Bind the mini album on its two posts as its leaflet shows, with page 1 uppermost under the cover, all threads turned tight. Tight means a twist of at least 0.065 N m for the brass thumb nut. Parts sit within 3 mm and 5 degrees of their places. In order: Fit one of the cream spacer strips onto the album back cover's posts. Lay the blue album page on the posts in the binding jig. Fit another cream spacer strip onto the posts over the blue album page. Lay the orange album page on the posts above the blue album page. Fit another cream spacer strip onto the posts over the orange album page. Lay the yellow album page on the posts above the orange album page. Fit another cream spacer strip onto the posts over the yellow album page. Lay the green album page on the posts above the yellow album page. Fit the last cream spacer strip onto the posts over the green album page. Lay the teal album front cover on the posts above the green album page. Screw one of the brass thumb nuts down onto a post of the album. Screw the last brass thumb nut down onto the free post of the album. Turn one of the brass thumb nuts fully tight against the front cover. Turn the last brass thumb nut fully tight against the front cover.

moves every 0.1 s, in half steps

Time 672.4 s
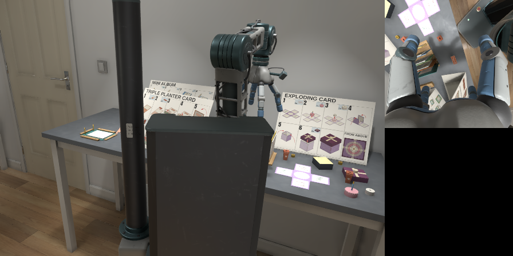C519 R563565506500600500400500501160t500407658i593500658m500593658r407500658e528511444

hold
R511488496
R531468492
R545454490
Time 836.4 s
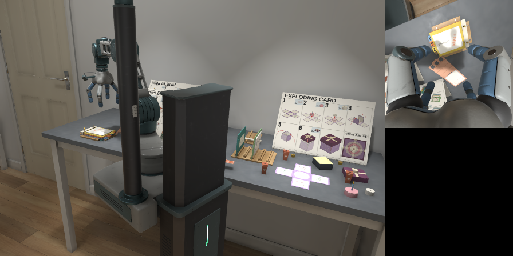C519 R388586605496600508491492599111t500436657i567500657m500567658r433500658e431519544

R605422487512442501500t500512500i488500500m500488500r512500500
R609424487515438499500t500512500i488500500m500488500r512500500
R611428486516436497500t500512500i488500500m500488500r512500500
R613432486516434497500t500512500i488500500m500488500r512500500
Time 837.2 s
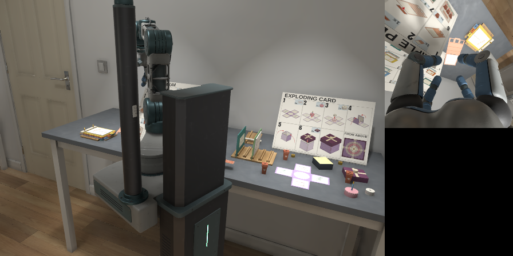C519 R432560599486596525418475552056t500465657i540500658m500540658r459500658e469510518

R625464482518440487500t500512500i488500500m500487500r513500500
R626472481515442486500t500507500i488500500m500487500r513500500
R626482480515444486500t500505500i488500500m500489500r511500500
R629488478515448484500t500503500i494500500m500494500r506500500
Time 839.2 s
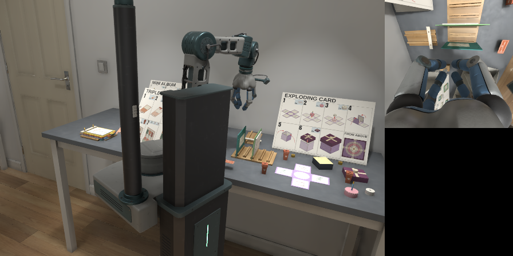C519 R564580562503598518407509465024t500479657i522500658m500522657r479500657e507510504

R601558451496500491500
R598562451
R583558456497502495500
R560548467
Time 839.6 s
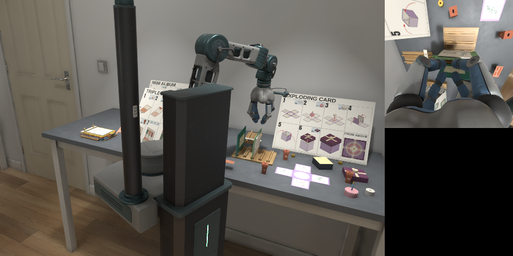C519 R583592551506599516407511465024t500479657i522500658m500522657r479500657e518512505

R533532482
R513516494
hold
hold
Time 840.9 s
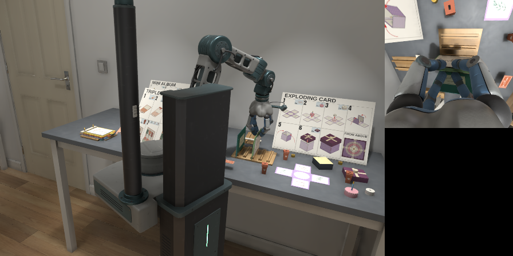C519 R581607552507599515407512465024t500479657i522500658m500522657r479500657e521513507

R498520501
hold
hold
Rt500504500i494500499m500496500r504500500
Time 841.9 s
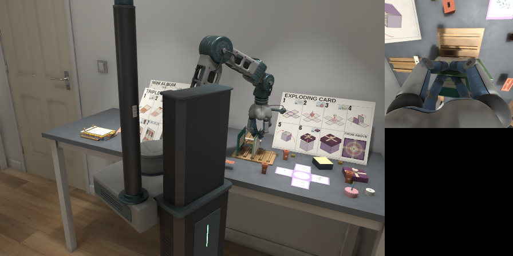C519 R581610552507599515407512465012t500485657i515500657m500516657r484500658e522513508

hold
hold
Rt500501499
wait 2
R500474500
R498442501e484492481
R490410507
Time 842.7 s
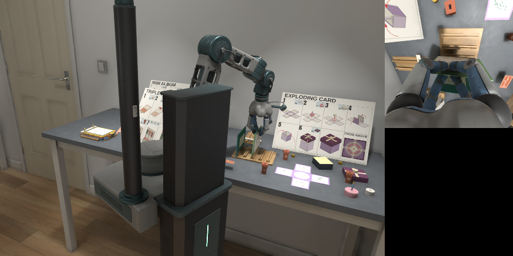C519 R581606552507599515407512465013t500485657i515500657m500516657r484500657e520512506

R478392515501500502500
R455394535504500503500
R433406550505500506500
R419422561507500510500
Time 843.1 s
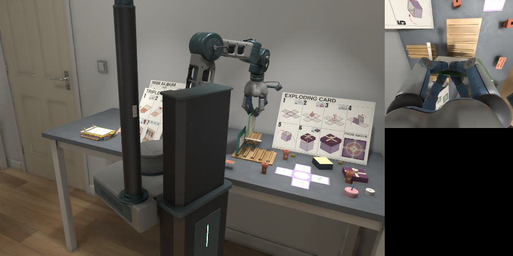C519 R572583559506598518407512466013t500485657i515500657m500516657r484500657e512511504

R410436567511500513500
R405448570514500515500
R401454570516500519500
R401460570518498523500
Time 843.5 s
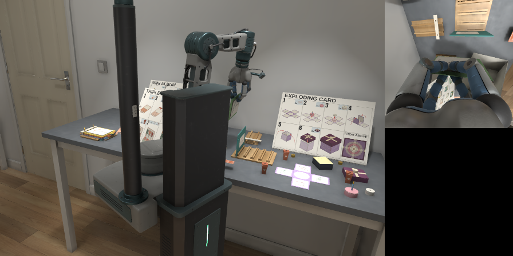C519 R553570573497596527406506467013t500485657i515500657m500516657r484500657e509510506

R399466571520498524500
R395470573521500525500
R391470573521500525500
R392474572521498525500
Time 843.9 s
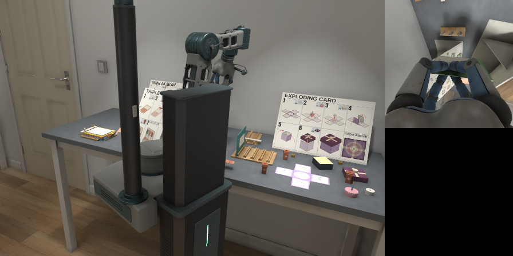C519 R532563589483590540405497468013t500485657i515500657m500516657r484500657e509511509

R392476570520498524500
R390478571519498522500e477498507
R389480569518500520500
R390482566516500519500
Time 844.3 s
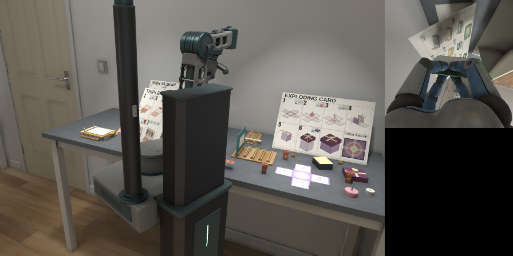C519 R509558604470580551407487466013t500485657i515500657m500516657r484500657e504510511

R387482565514500515500
R385484564515496508500
R384486563518492500500
R382488559520488490500
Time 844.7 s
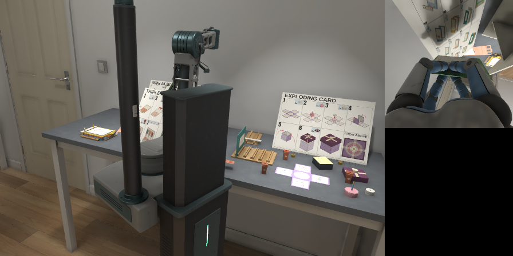C519 R488555616464573558409484462013t500485657i515500657m500516657r484500657e495510515

R380490555523486482500
R377492548524482475500
R375494540523480469500
R372498528521478461500
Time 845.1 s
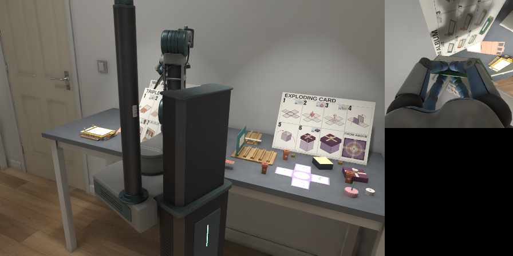C519 R460553629467569565414507449013t500485657i515500657m500516657r484500657e483510517

R367502515520476455500
R369510494519472451500
R372520473517472447500
R383530450513470445500e443502483
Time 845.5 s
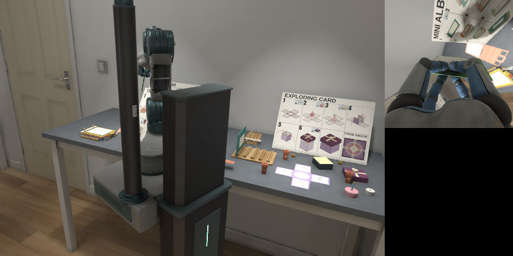C519 R433555629478570568434540437013t500485657i515500657m500516657r484500657e469510516

R392540432512468441500
R406548421509468440500
R414556417506468439500
R414566419505466440500
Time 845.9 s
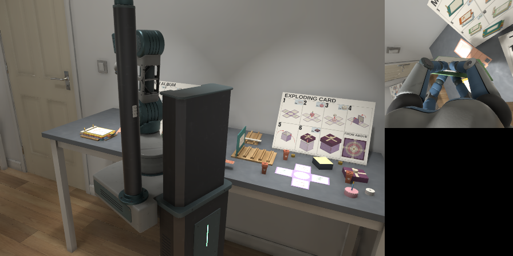C519 R415563616490572569467563430013t500485657i515500657m500516657r484500657e459510512

R416572427503466441500
R413578440500466445500
R408582451500468449500
R406584465502470454500
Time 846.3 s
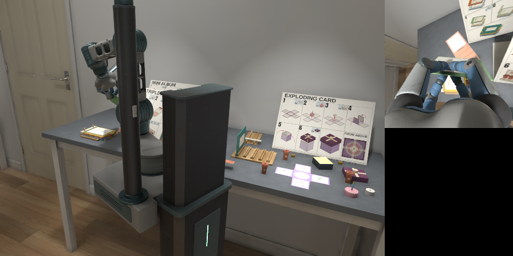C519 R394580601503572569518567428013t500485657i515500657m500516657r484500657e440510515

R405586477503474461500i498500499m500499500
R404586489502476468500
R410582497503480474500
R430566502504486485500
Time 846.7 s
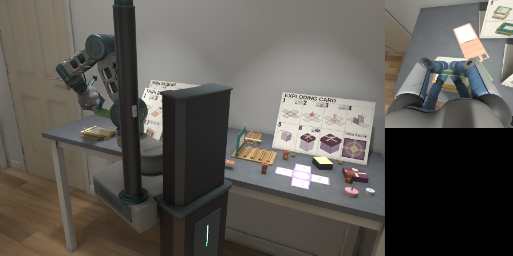C519 R374598599510570571547560435013t500485657i515500657m500517657r484500657e413516520

R452548506
R476524505500498500500
R493508503
hold
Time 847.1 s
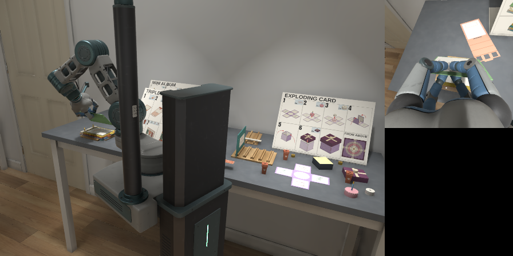C519 R367605599510569572551559437013t500485657i515500657m500517657r484500657e405521521

hold
hold
R502516499
R503532501
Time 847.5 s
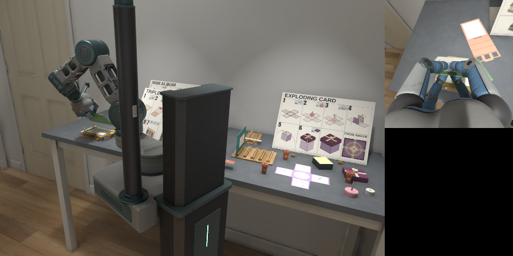C519 R368606599509569572550559437013t500485657i515500657m500517657r484500657e405521521

R503532501m500498499
R500522500
R497520490
R492524484
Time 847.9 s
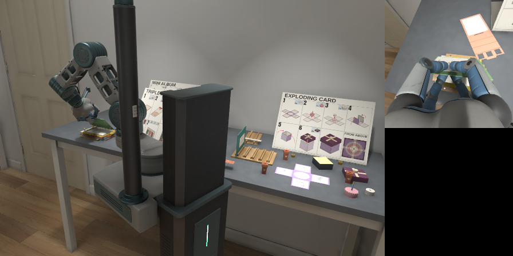C519 R368612599509569572550559437013t500485657i515500657m500517657r484500657e402523522

R491524482
R494522483t500501500i499500500m500499500r502500499
R495520489t500501500r501500500
R494520492t500499500i501500500m500501500r499500500
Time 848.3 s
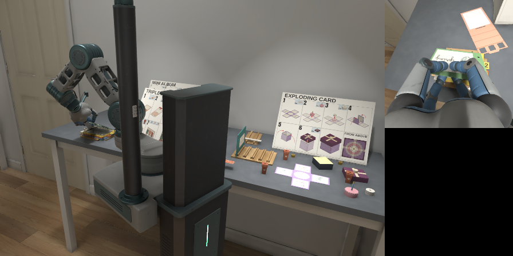C519 R366616596509569572550559437014t500485657i515500657m500517658r484500658e399525521

R494520492t500496500i503500500m500503500r497500500
R494520492t500499500i501500500m500499499r501500499
R493518495t500498500i502500500m500500499r499500499
R493518495500500500500t500494500i507500500m500505499r495500499
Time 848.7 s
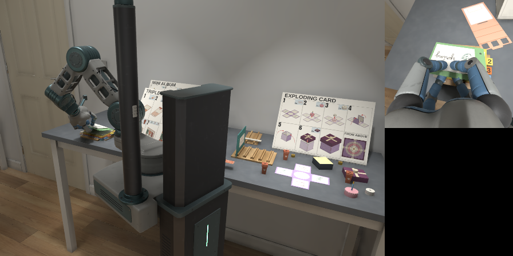C519 R365620594509568572550559437019t500482657i517500657m500520658r481500658e396527521

R494512492t500481500i520500500m500517499r482500499
R494506492t500490500i511500500m500507499r491500499
R495502489t500486500i515500500m500514499r486500500
R494506487t500494500i508500500m500508500r493500500
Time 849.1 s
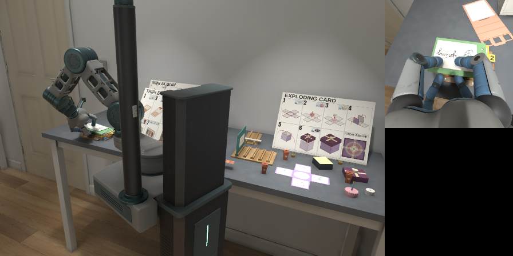C519 R364623593509568572550559437044t500468657i531500657m500531657r469500657e394528520

R492506484i506500500m500506500
R492498484t500495500i506500500m500506500r494500500
R496476487493506508500t500484500i516500500m500516500r483500500
R500458491485514514500t500474500i526500500m500526500r473500500
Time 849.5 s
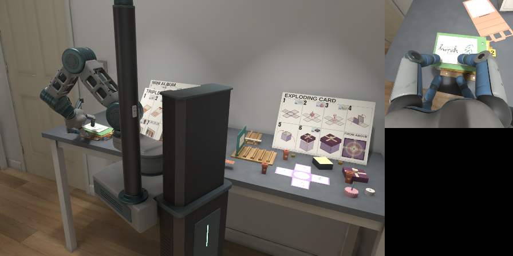C519 R362623589509569572550559437061t500460657i540500658m500541657r460500657e395527518

R509454505474526524500m500521500r478500500
R510464517466534530500
R513474527462538532500
R517482530459540531500
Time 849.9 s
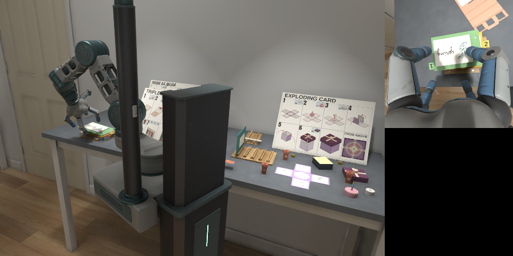C519 R363615590508583555525552418108t500436657i563500658m500563658r437500658e406521524

R517490532459542526500
R516494534459544522500
R517498536458546518500
R518500538459546515500
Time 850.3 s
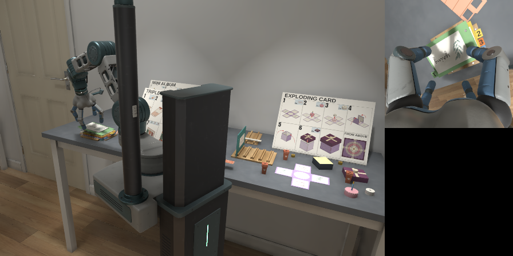C519 R367613597504597523484524404109t500436657i564500658m500564657r436500658e412522536

R521500539461542512500
R520502537467536509500
R514502524480522505500
hold
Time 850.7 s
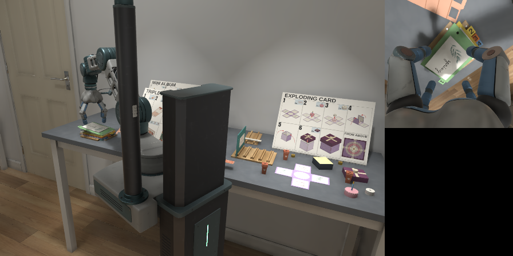C519 R370613603501600502460502408109t500436657i564500658m500564657r436500658e414529548

hold
hold
hold
hold
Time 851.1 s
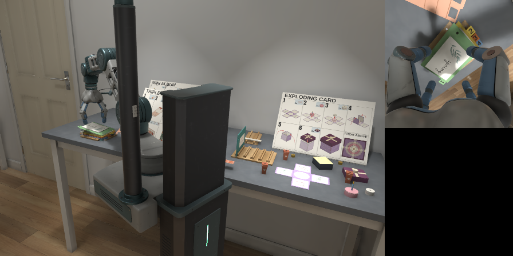C519 R371613603500600500459500409109t500436657i564500658m500564657r436500658e415529549

R500500500i501500500m500501500r499500500
Rt500495501i509500500m500505501r491500500
Rt500486502i527500498m500514502r473500498
Rt500479501i546500490m500523501r454500490
Rt500481500i546500484m500524499r454500484
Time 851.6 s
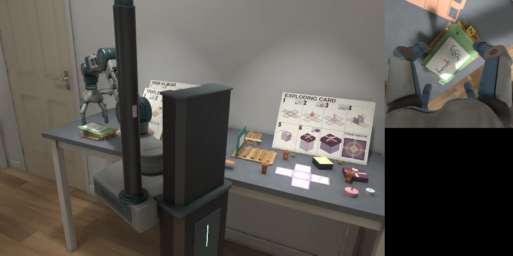C519 R371613603500600500459500409136t500422659i589500656m500577659r411500656e415529549

Rt500485498i531500485r469500485
Ri515500490r485500490
Ri509500492r491500493
Rr494500495
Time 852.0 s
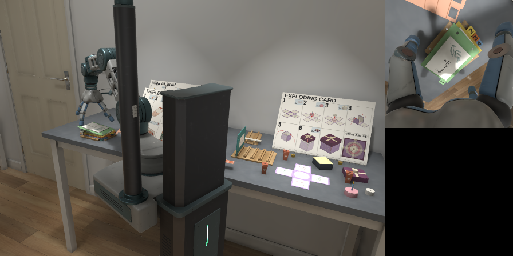C519 R371613603500600500459500409160t500407657i620500641m500593657r380500641e415529549

R501504502501500502500t500506500m500494500
R504518503503498507500t500513500m500488500
R508534503504494513500t500512500i501500500m500488500
R508540503506492517500t500512500m500489500
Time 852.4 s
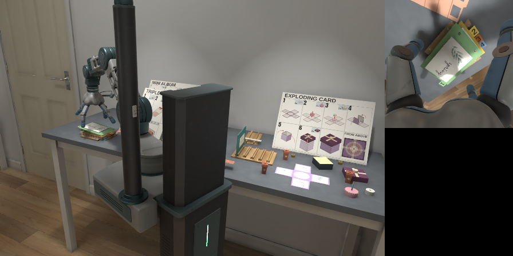C519 R371617603495600502461500408146t500419658i624500638m500583658r376500638e417528549

R505538502506494517500t500505500m500489500
R502532499t500505500m500496500
R502528499t500504500m500496500
R500522500t500502500
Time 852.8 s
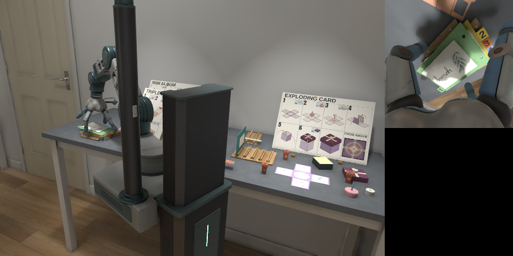C519 R372624604488599505464500407130t500426658i624500638m500575658r376500638e419527550

R500516500t500503500i497500503m500495500r503500503
Rt500510500i499500500m500491500r501500500
R500502500t500512500m500489500
Rt500511500m500489500
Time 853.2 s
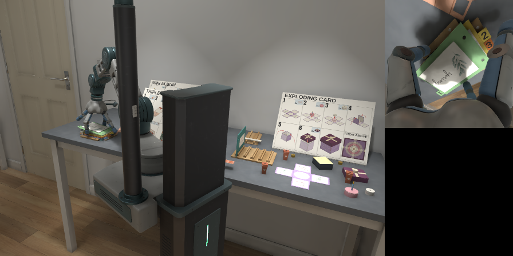C519 R372626604488599505464500407113t500435658i623500639m500567658r377500639e419528551

Rt500505500i501500499m500496500r499500499
Rt500501500m500499500
Rt500503500i498500501m500496500r502500501
R500498500i496500503r504500503
R500496500i494500505m500495500r506500505
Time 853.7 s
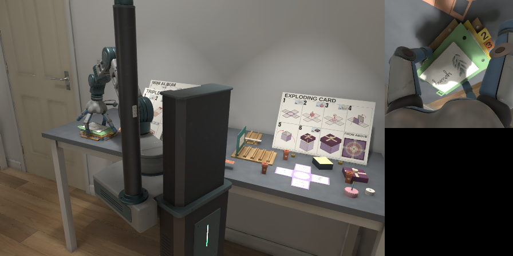C519 R372626604488599505464500407107t500439658i622500640m500565658r378500640e419528550

R500492500i494500505m500494500r506500505
R500488500t500503500i495500504r505500504
R500482500500504500500i494500504r506500504
R502478499500510500500
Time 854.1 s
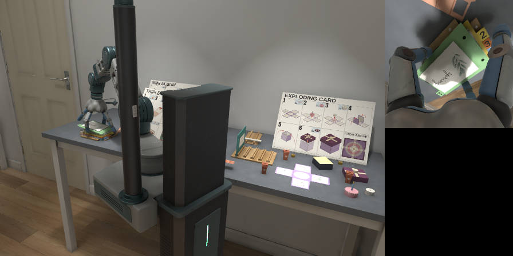C519 R372624604488599505463500407106t500439658i615500645m500564658r385500645e420527550

R504480498498526501500
R504484498494544501500
R505488497489570501500
R508492498487592500500i499500501m500495500r501500501
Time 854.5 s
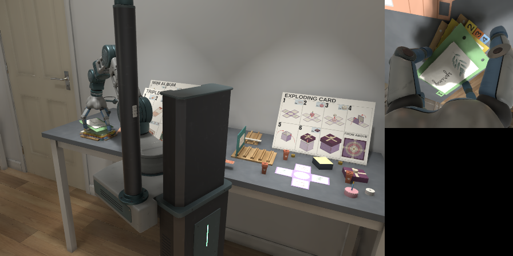C519 R372620603488599505442497419106t500439658i612500647m500564658r388500647e420526548

R510496497487604500500
R510498497488610499500
R512500497488612499500
R512500497490612498500
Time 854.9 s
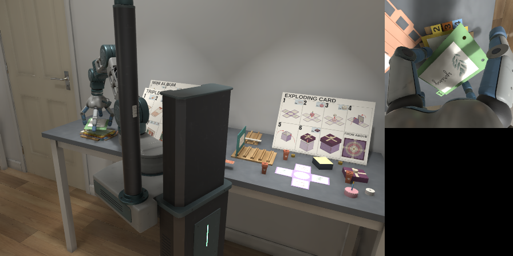C519 R375620603492600503400492494106t500439658i611500648m500564658r389500648e418526547

R512500497490610498500
R509500496491610500500
R510500497493612499500
R513500498494612496500
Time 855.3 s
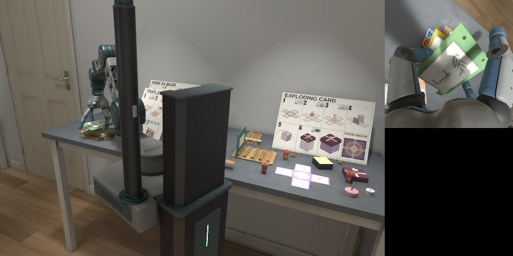C519 R377620602495600502428495569106t500439658i611500648m500564658r389500648e416526545

R512502497494612496500
R510504497495612498500
R510506497496612497500
R510508497498606496500
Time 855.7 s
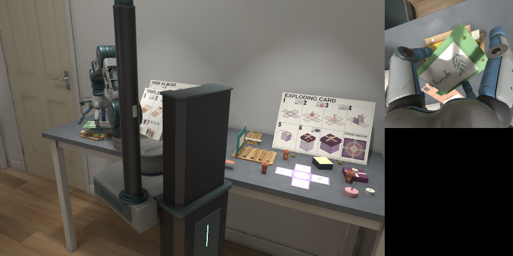C519 R380621601499600501502499600106t500439658i611500648m500564658r389500648e414527544

R507506497498576496500
R506502499499544498500
R503500501500518500500
R500500500
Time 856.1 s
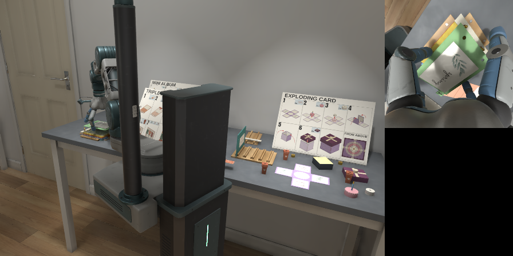C519 R381621601500600500540500591106t500439658i611500648m500564658r389500648e413527544

R500500500500500500500
hold
hold
R490502498
R480504496
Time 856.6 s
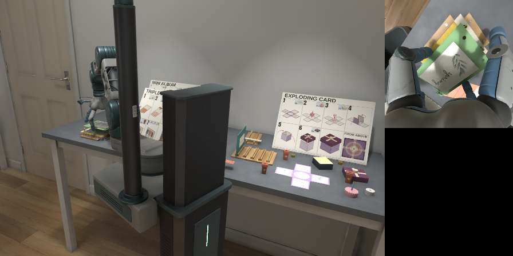C519 R380622601500600500541500591106t500439658i611500648m500564658r389500648e413527544

R476506496500500500500
R479506499
R488506499
R496508500
